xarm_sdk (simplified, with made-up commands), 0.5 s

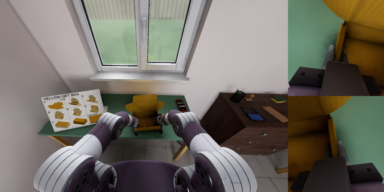R 502 -109 765, 54 6 -84, 15 -99 3, 14. L 475 111 767, 53 11 -84, 18 -98 -2, 15. Base. Camera 20 3 1516, 72 2 -69, 3 -100 0
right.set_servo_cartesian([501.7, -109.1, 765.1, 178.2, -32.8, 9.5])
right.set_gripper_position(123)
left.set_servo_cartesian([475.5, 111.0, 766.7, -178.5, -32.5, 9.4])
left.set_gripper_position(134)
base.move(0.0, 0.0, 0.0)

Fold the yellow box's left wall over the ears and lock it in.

right.set_servo_cartesian([501.1, -108.7, 763.5, 177.1, -33.7, 10.6])
right.set_gripper_position(81)
left.set_servo_cartesian([475.4, 112.7, 754.3, -177.0, -32.9, 10.1])
left.set_gripper_position(88)
